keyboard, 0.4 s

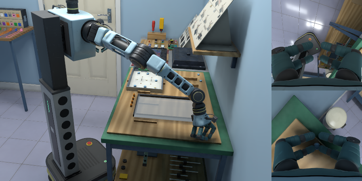R 341 758 931, 25 91 -32, -79 0 -61, 6, tips 19 -11 109, 19 12 109, -19 12 109, -19 -12 109. L -262 664 1847, 0 100 0, 99 0 12, 15, tips 19 16 109, 19 -15 109, -19 -15 109, -19 16 109. Base. Camera 777, 1 47 88, 100 -2 0

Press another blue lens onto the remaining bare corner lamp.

R> x6 thumb 0 2 -1 index 0 -2 -2 middle 0 0 -1 ring 0 1 -2
